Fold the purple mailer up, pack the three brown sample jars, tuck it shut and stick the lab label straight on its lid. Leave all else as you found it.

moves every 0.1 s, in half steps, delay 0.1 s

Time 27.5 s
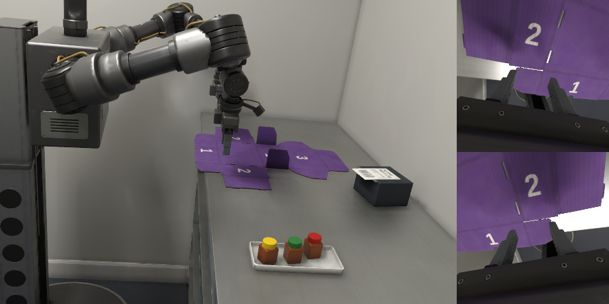C521 R507624573500599515507515401055e500535505 L501624649502599486507486401055e459542699

R467562488486500501500 L466562504512502503500e512520497
L490530503
hold
hold
hold
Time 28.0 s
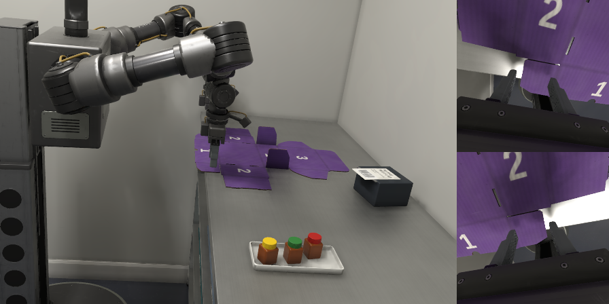C521 R500633571500600507507507400055e502539510 L495633649501600493507493400055e459544700

hold
R500520500 L500520498
R496536500 L496536494500498500500
R494538500500498500500 L494538494
R498524502 L498524496
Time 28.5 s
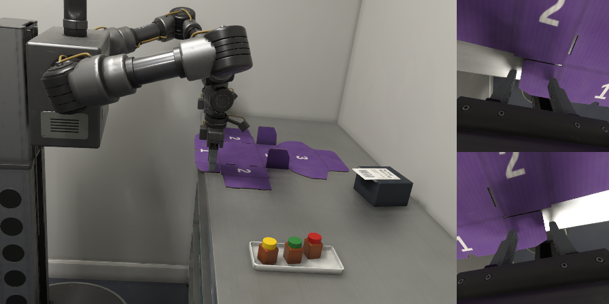C521 R500637571500600507507507400055e502541510 L494638649501600493507493401055e460546700

R498512506 L500512492
R499504512 L499502488
R497502514 L499502486
R499502514 L501502488
R499496510 L502496492
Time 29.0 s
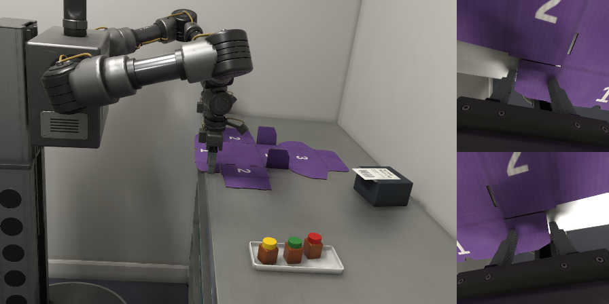C521 R500639572500600506508506401056e503543513 L494639647501600494508494400056e462548699

R500490506 L502490494
R500482508 L502482492
R498476508 L501476490
R497472510 L501472488
R497470512 L501470488
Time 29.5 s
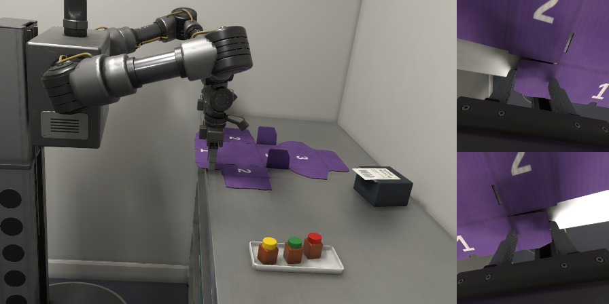C521 R500636573500600506508506400057e503542513 L494636646501600494508494400057e462546698

R499470516 L501472486
R499476514504500502500 L501476488496502500500
R500494500510500501500 L500494500490502499500
R503514484516500501500 L499514516482500499500
R503530480520500503500 L499532520478500499500
